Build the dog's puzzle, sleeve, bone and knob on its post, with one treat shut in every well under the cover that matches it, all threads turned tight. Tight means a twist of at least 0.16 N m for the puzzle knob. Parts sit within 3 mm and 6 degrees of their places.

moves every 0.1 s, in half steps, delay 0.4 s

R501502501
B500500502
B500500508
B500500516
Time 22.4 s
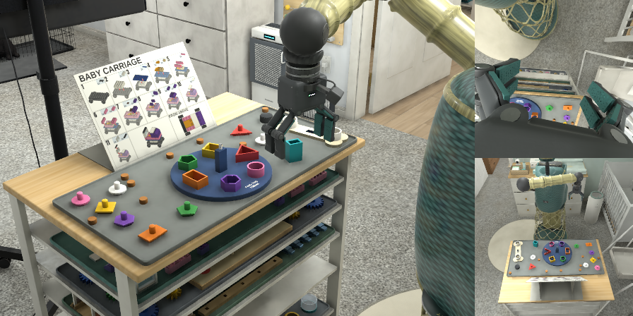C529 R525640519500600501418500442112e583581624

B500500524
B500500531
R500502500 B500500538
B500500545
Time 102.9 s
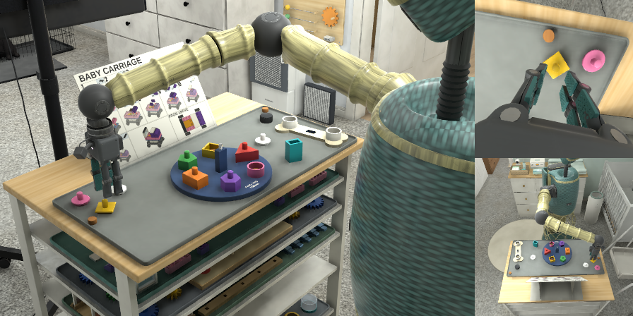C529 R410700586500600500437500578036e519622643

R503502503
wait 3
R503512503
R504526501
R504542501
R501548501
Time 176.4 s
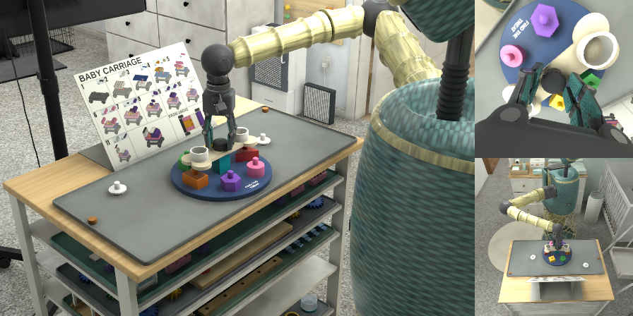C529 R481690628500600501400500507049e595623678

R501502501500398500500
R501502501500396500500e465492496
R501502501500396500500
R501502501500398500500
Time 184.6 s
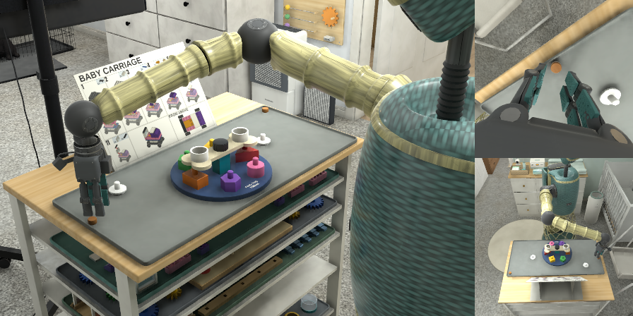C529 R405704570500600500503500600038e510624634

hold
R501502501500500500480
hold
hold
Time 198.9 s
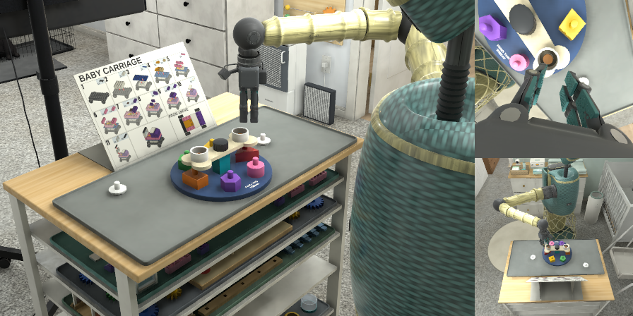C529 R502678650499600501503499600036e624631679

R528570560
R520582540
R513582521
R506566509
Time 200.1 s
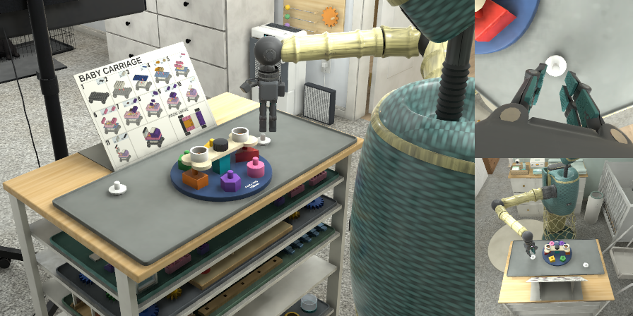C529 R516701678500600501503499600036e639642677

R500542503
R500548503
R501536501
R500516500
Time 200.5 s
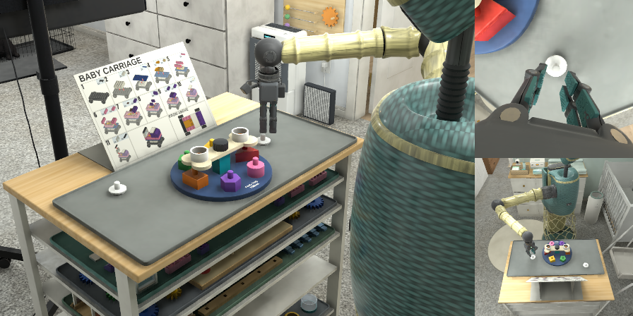C529 R516702678500600501503499600036e639642677

R500506500
hold
R501504501500500500464
hold
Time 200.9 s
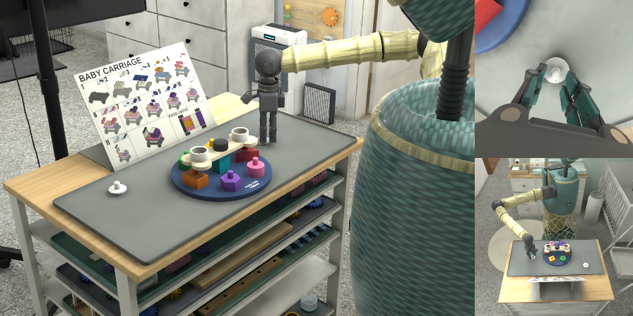C529 R516710678500600501503499600036e639643677

hold
hold
hold
hold
R500498503
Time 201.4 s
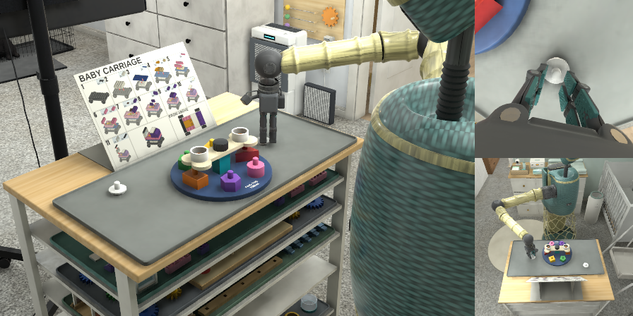C529 R516710678500600501503499600024e639643677

R499482501
R500460500
R500432500
R497412497
R489404483e465472507
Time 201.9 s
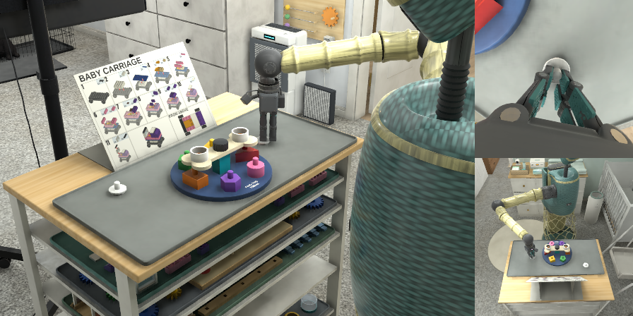C529 R516710678500600501503499600014e639643677

R479406467e452462508
R464428446499500499500
R452448429
R444474418
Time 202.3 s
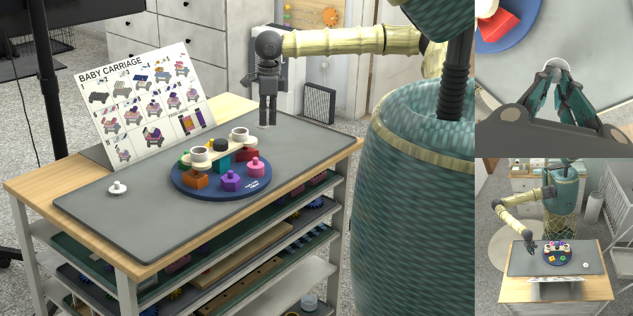C529 R516693677499600501503499600014e639641677

R443492413
R444504415
R450508423
R462510442e415464499
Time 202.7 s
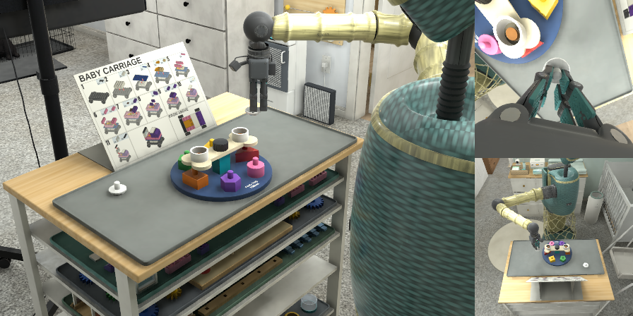C529 R507678665500600501503499600014e632635678

R476512462
R489510483
hold
R500502500
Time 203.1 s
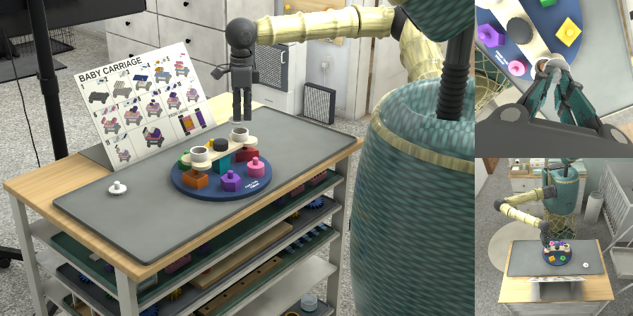C529 R496679647500600501503499600014e617627679

hold
hold
R500502503
R508502503
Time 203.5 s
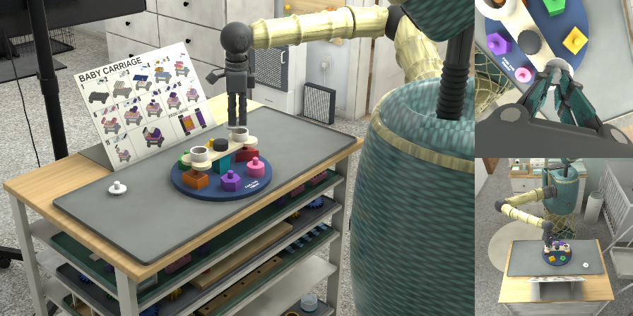C529 R493680643500600501503499600014e613627679

R524502502
R531506500
R527510502
R513512501
R504514501
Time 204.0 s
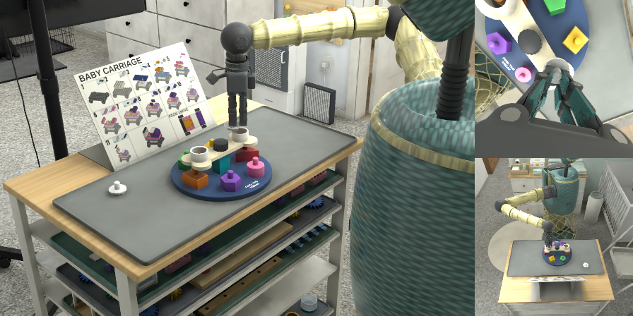C529 R494680643500600501503499600014e613627679

R501516501
R501518501
R500514503
R500512503
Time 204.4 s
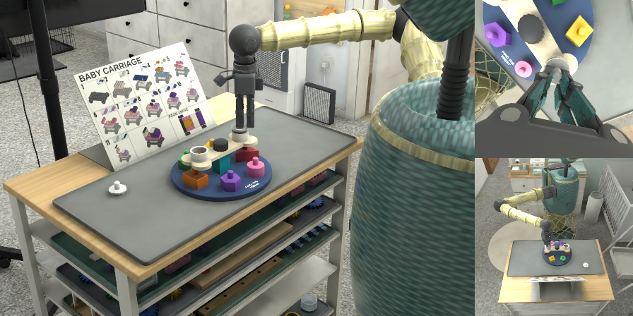C529 R499682643499600501503499600014e618629679

hold
hold
R497510503499500499515
hold
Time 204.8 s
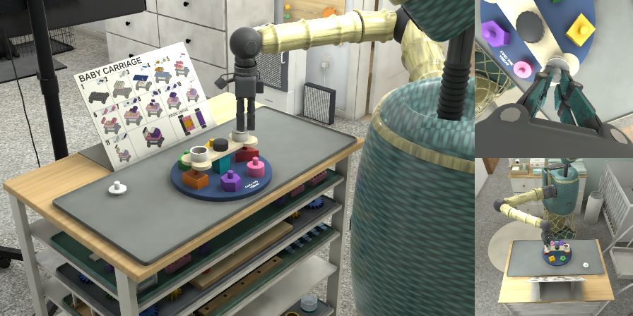C529 R499683643499600501503499600014e619629679

hold
hold
R503492503
R501472501
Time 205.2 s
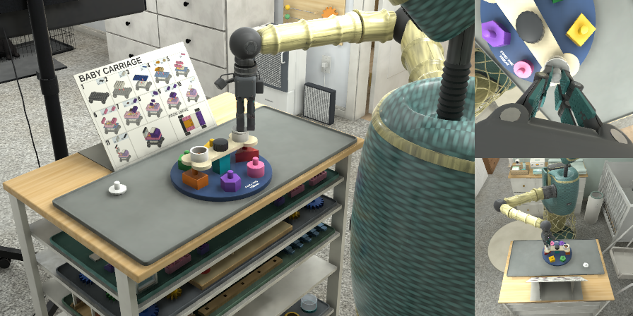C529 R499684643499600501503500600023e619629679

R483456494500500500506
R449450480500498500500
R420462467500496500500
R404478460500494500500e360440484
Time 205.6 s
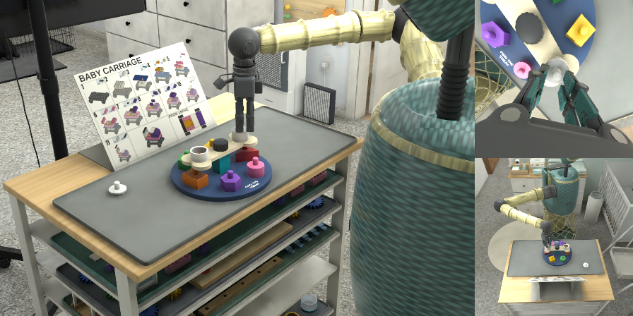C529 R498683643500600500503500600030e618629679

R400492458500494500500
R400500458
R397502456500496503500
R397502456500494503500
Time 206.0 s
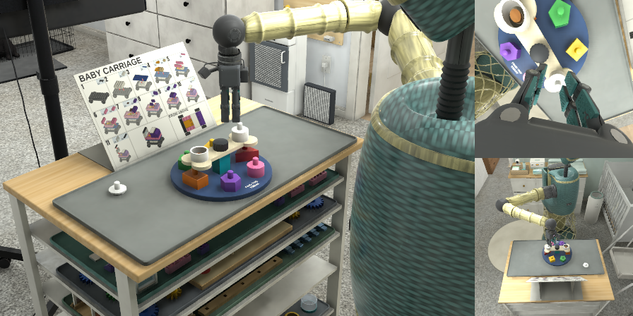C529 R486673638500600501501499600036e607622679

R396502457500494503500
R397502458500494500500e359472445
R398504457500494500500
R398504457500496503500
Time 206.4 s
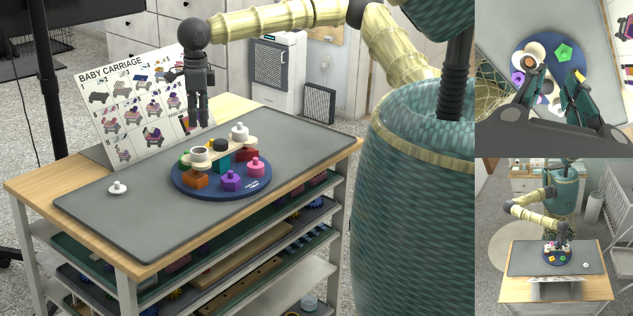C529 R464673628500600501498499600036e584615675

R400508458500496503500
R400518458500494503500
R408542461
R425568470500496503500
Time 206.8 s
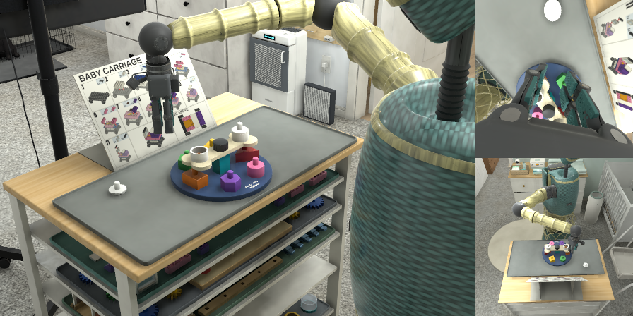C529 R441673619501600501494500600036e560612667

R448586481
R470598490
R489590497e451536473
R499568501
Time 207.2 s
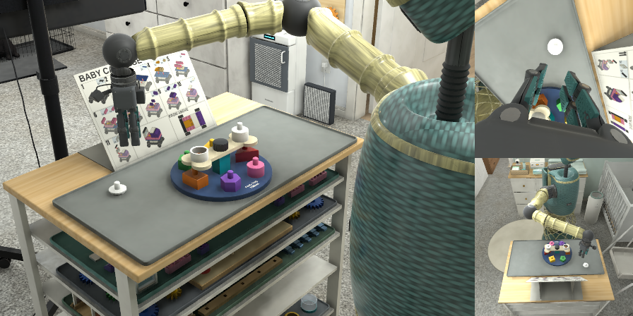C529 R421679609501600500491500600036e539613656

R503540503
hold
R501504501
hold
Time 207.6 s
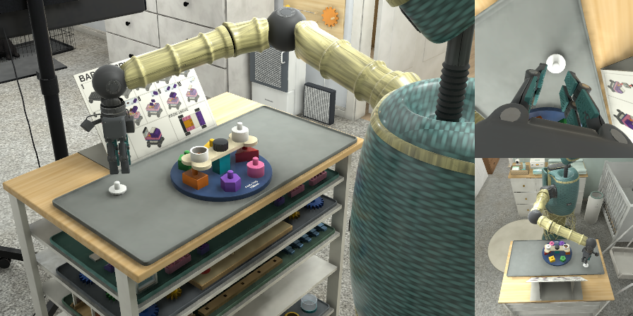C529 R415697607500600500490500599036e530622652

R503502503
hold
hold
R503500500
hold
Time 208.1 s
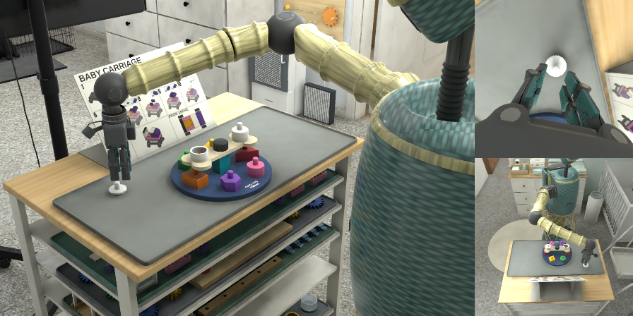C529 R415701607499600501490499599036e529624653

hold
hold
R501512501
R501526501
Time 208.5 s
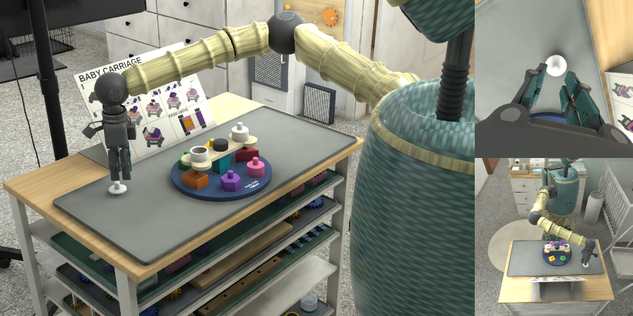C529 R415701607499600501490499599036e530624653

R503542503
R503548503
R501536501
R500516500
hold
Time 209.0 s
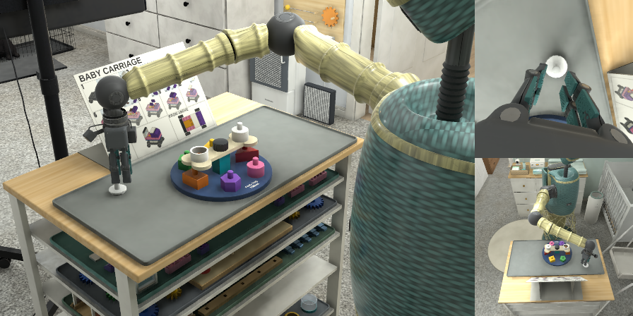C529 R415704607499600501490499599036e529625653

hold
R503502503500500500464
hold
hold
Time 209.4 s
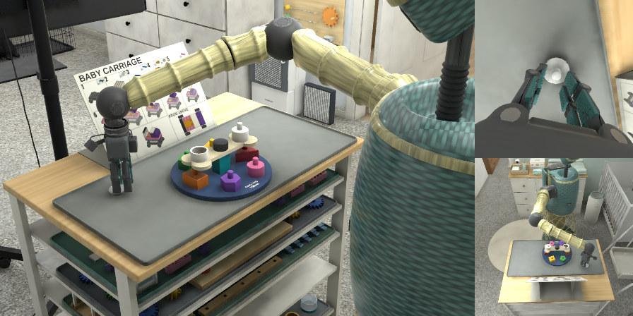C529 R415710607499600501490499599036e528628653

hold
hold
hold
R500490500
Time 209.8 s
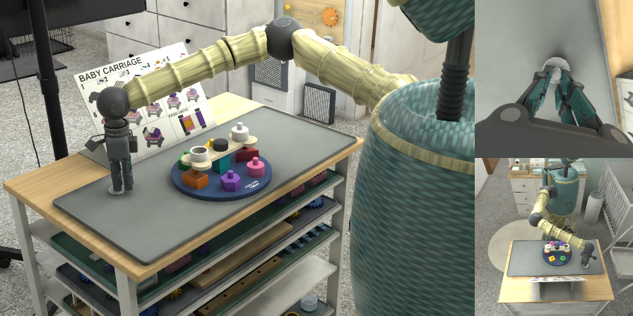C529 R415710607499600501490499599015e529628653

R500472500
R501446501
R504422501
R514408503
R530404504
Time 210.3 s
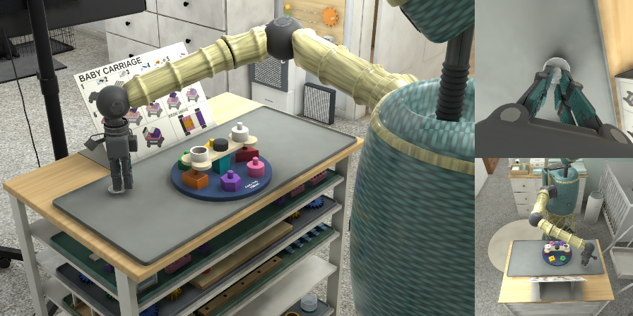C529 R415708607499600501490499599014e529628653

R551416509
R575434513e532460510
R592456513
R600478516
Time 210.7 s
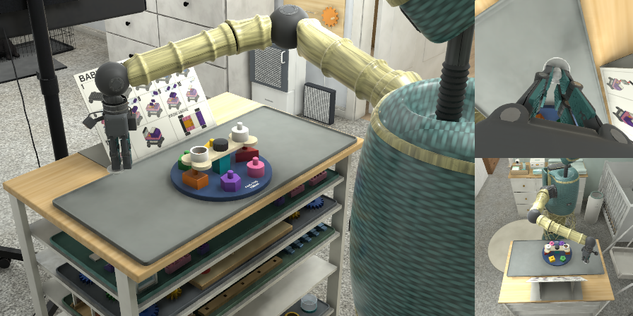C529 R417691607499600501490499599014e531620653

R606494516
R607502515
R606504516
R600506516e547494516
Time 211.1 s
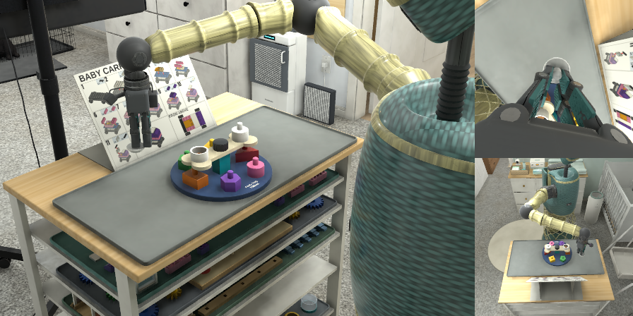C529 R430679609498600501490499599014e545613660

R583510513e530498510
R558514510
R534514506
hold
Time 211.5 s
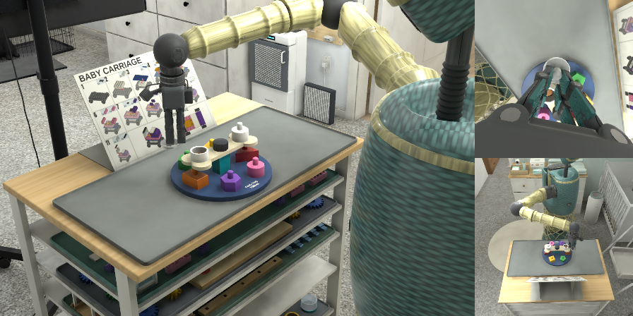C529 R455678612498600501490499599014e565613669

hold
hold
hold
hold
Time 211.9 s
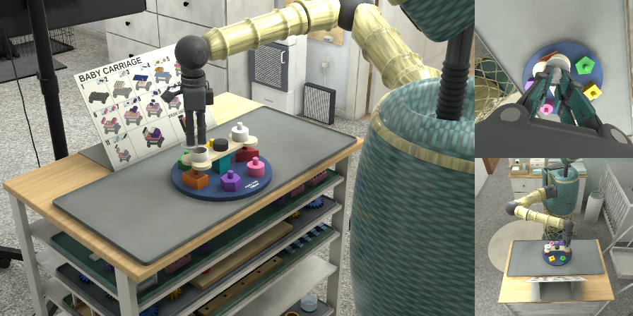C529 R466680614499600501490499599014e576616673

hold
R500504503
hold
R501502501
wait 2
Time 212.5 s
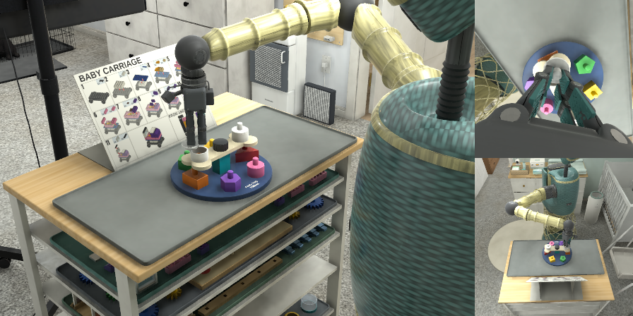C529 R466680614499600501490499599014e577616673

R516502502
R530504504
R530506504
R518510504
R508516503
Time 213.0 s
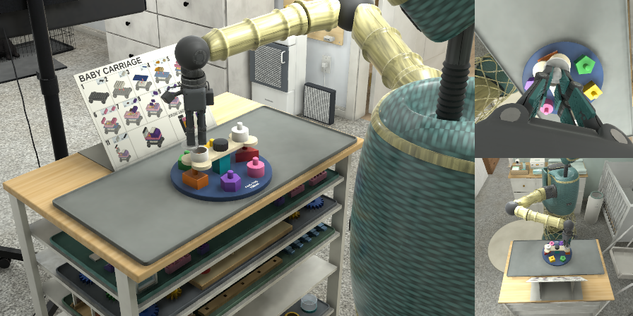C529 R466680613499600501490499599014e577616673

R503516503
R501516501
R501514501
R501516501
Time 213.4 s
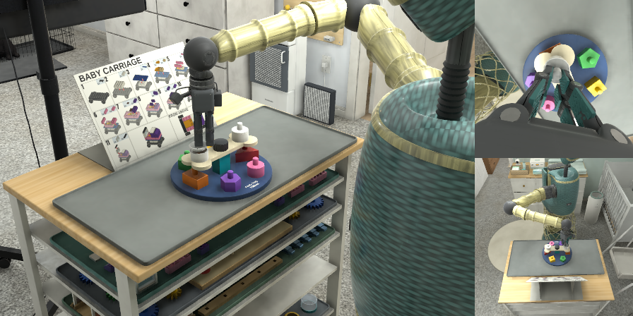C529 R471681614499600501490499599014e581617675

hold
hold
R500506500500500500515
hold
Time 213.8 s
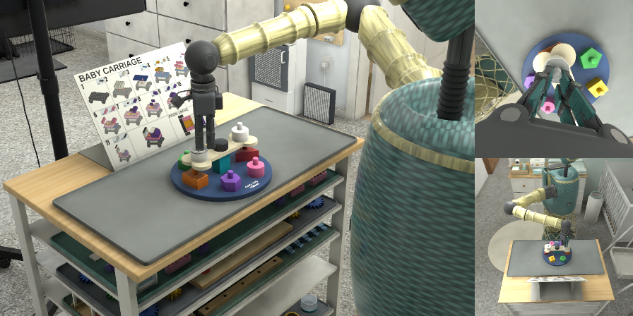C529 R471684614499600501490499599015e581617675

R501504501
hold
R501500504
R501482504
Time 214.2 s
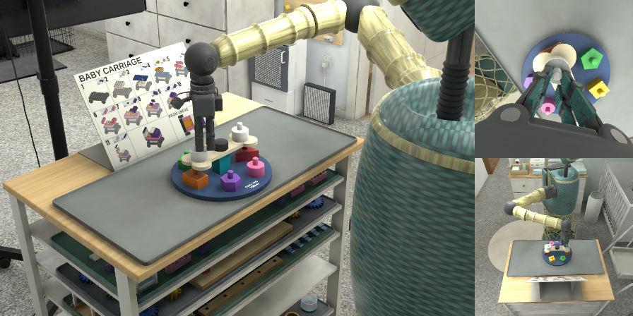C529 R471684614499600501490499599025e581618675

R501460501
R504432499
R507412496500500500540e468450479
R520410483e472446477
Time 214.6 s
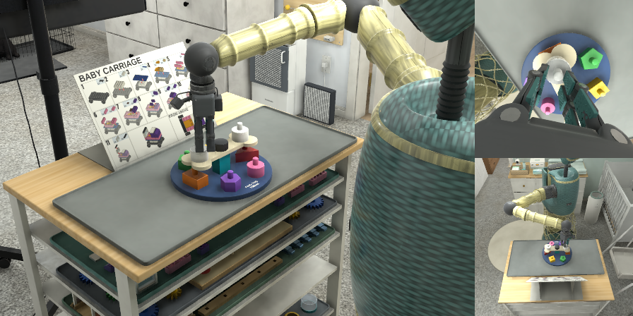C529 R471684614499600501490499599030e581618675

R533422473e476448479
R533444473
R527466479
R516488490
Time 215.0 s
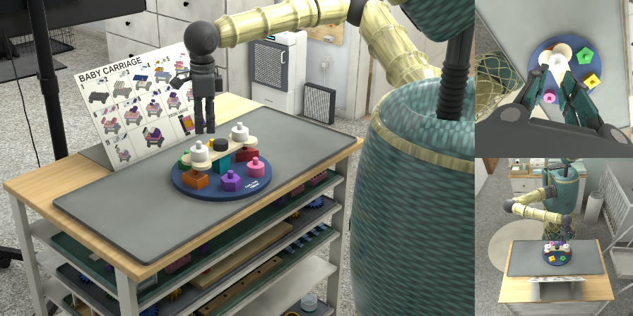C529 R472668613499600501490499599034e583613674

hold
R501502501
hold
hold
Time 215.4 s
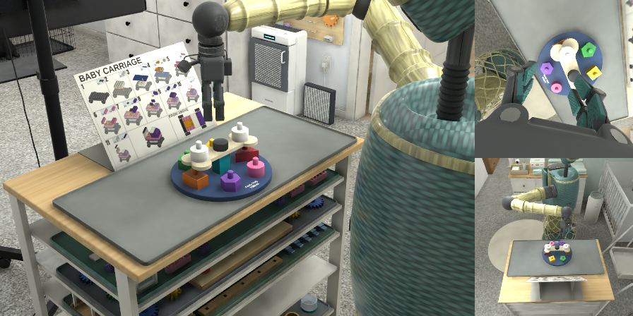C529 R478657607499600501490499599070e586608673

hold
R501502504
hold
hold
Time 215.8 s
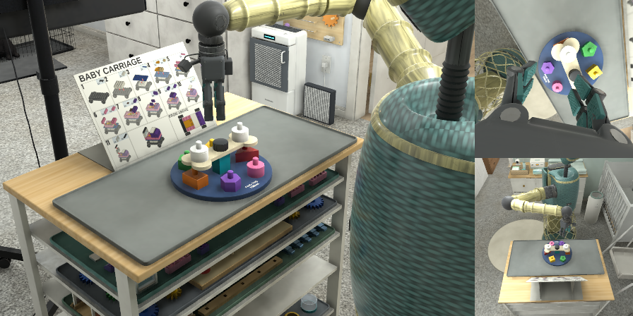C529 R478657607499600501490499599070e586608673

hold
hold
hold
hold
hold
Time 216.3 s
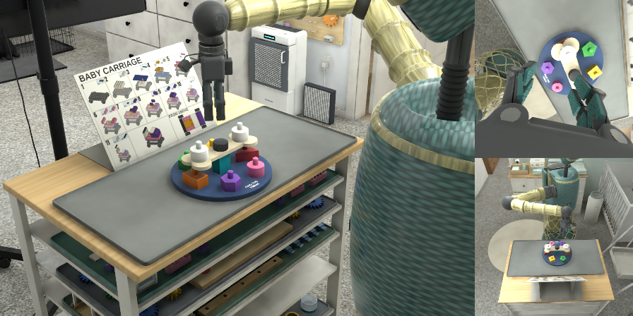C529 R478657607499600501490499599070e587608673

hold
hold
hold
hold
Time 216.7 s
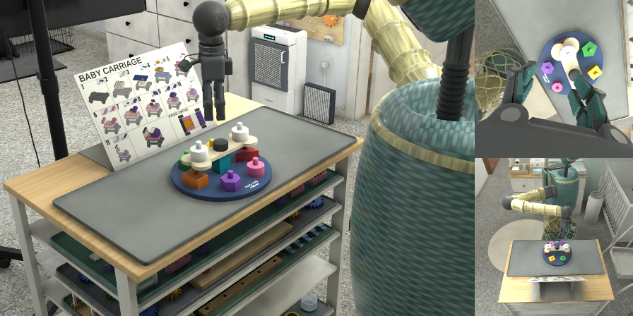C529 R478657607499600501490499599070e587608673

hold
hold
hold
hold
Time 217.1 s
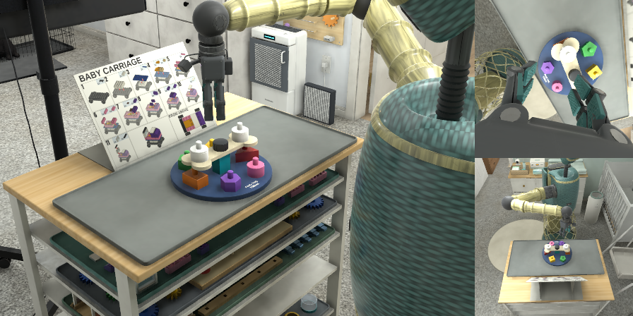C529 R478657607499600501490499599070e587608673

done
